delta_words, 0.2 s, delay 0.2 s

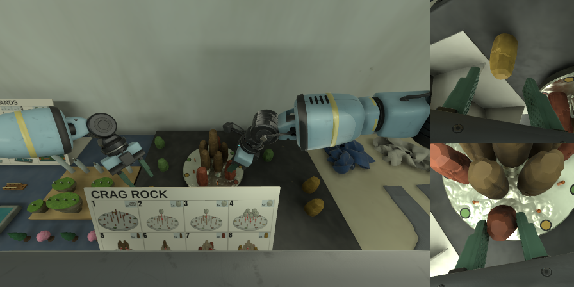R 61 454 334, -33 94 11, 32 0 95, 34. L -252 464 277, 38 87 -32, 63 1 78, 55. Base. Head 0 46. Camera 567, 0 72 70, 100 0 0

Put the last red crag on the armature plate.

R right 1 down 4 tipaway 0 close 34 L right 18 down 38 near 17 tipaway 0 close 4 B500500500
